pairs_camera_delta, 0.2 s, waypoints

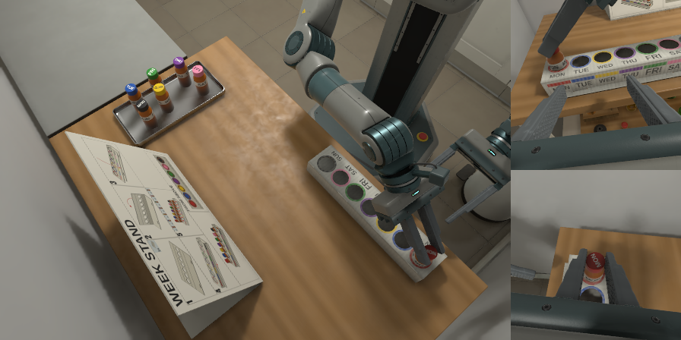R 352 166 723, 45 84 30, -83 52 -21, 28. L 397 68 805, -72 66 20, -56 -73 40, 96. Base. Camera 835, -5 -45 -89

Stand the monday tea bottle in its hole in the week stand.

R: position x=+0 y=+1 z=+2 rotation rx=+0.1 ry=-0.1 rz=+0.0 grip=+10 | L: position x=+0 y=+0 z=+0 rotation rx=+0.3 ry=+0.5 rz=+0.3 | base forward=+0 left=+0 turn_left=+0.0
